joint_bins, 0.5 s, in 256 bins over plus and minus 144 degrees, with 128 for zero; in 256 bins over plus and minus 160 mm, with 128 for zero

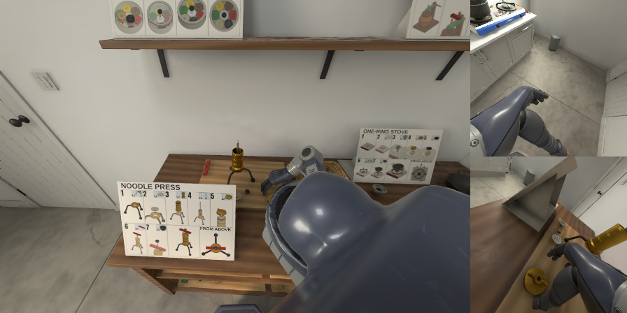R joints 107 44 -56 76 74 -104 -84, 264 -520 84, -3 5 -100, 74 67 1, 87, tips 15 -4 124, 23 98 125, 6 98 125, -10 40 66, -21 39 60. L joints 99 85 -41 110 81 -106 107, 365 458 433, 61 -37 -70, -10 -91 40, 96, tips 15 12 123, 21 -106 124, 4 -106 125, -13 -107 122, -28 -104 102. Torso joints 597. Base. Head -47 40. Camera 89 -62 688, 52 -56 -64, -73 -69 0

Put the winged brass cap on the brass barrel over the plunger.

128 127 129 128 126 128 122 231 128 128 128 128 128 128 128 128 128 128 128 128 128 128 128 128 128 128 128 128 128 128 255 128 128 128 128 128 128 128 128 128 128 128 128 128 128 128 129 128 128 128 128 128
